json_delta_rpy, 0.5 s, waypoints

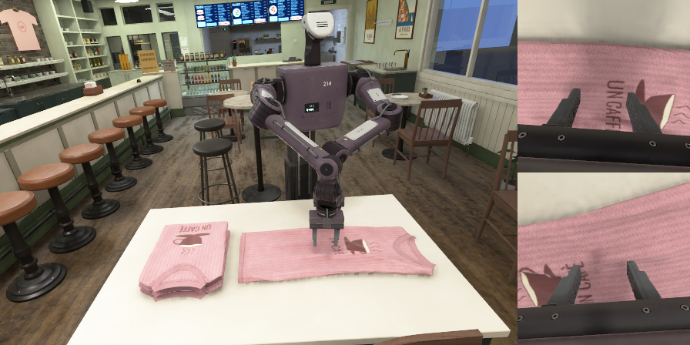R 566 -145 87, -1 0 -100, -30 -95 0, 60. L 448 -84 87, 4 -1 -100, 29 96 0, 61. Base. Camera 1340 -497 752, -90 16 -42, 20 98 -7

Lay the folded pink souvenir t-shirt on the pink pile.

{"right": {"position": {"x": -2.2, "y": 11.3, "z": -4.4}, "rotation": {"roll": 0.1, "pitch": 0.1, "yaw": 2.9}}, "left": {"position": {"x": -4.7, "y": -19.5, "z": -4.6}, "rotation": {"roll": 0.1, "pitch": -0.5, "yaw": 2.6}}}
